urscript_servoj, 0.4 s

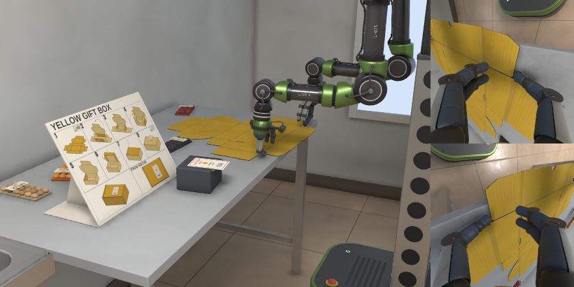R joints 3 -13 104 -5 -88 -88, 391 -170 30, 10 57 -82, 5 82 57, 42, tips 0 -28 144, 12 31 147, -12 31 147. L joints 13 -9 100 -4 -88 -102, 409 223 30, 5 -57 -82, 2 82 -57, 42, tips 0 28 144, 12 -31 147, -12 -31 147. Torso joints 695. Base. Camera -235 1911 632, 43 -85 -31, -89 -45 0
servoj([0.0604, -0.2323, 1.8233, -0.0897, -1.5389, -1.5326]) # right
rq_move(171) # right
set_thumb([0.000, -0.028, 0.144]) # right
set_index([0.012, 0.031, 0.147]) # right
set_middle([-0.012, 0.031, 0.147]) # right
servoj([0.2209, -0.1513, 1.7518, -0.0782, -1.5297, -1.7760]) # left
rq_move(171) # left
set_thumb([0.000, 0.028, 0.144]) # left
set_index([0.012, -0.031, 0.147]) # left
set_middle([-0.012, -0.031, 0.147]) # left
set_torso([0.695])
set_base([0.000, 0.000, 0.0000])

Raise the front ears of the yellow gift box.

servoj([0.0089, -0.2321, 1.8275, -0.0822, -1.5500, -1.4825]) # right
rq_move(144) # right
set_thumb([0.000, -0.041, 0.147]) # right
servoj([0.1750, -0.1614, 1.7654, -0.0726, -1.5420, -1.7318]) # left
rq_move(146) # left
set_thumb([0.000, 0.040, 0.147]) # left
set_torso([0.694])
set_base([0.000, 0.000, -0.0002])
